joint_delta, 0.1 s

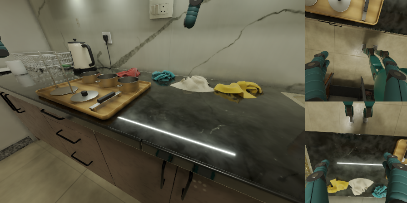R joints 112 46 -77 100 111 -91 -12, 402 -41 1103, 0 0 -100, 0 100 0, 126, tips 0 -75 146, 12 74 147, -12 74 147. L joints 9 115 11 131 -63 83 -46, 275 343 1065, 0 0 -100, 0 -100 0, 126, tips 0 75 145, 12 -74 147, -12 -74 147. Torso joints 487. Base. Head 18 30. Camera 194 27 1068, 82 26 -50, 30 -95 0

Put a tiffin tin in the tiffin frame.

R501498500498500500500500 L502496499499498503500500 B503528496
